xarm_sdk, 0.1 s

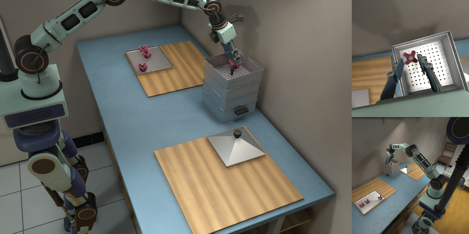R 803 -73 1087, 44 3 -90, 10 -99 1, 47. Base. Camera 118 -1148 1822, 28 71 -65, 93 -37 0
arm.set_servo_cartesian([802.9, -73.3, 1087.3, 179.3, -26.4, 6.0])
arm.set_gripper_position(288)
base.move(0.0, 0.0, 0.0)

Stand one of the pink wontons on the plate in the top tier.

arm.set_servo_cartesian([799.4, -70.7, 1119.9, 179.2, -26.4, 6.0])
arm.set_gripper_position(317)
base.move(-0.1, 0.1, 0.0)
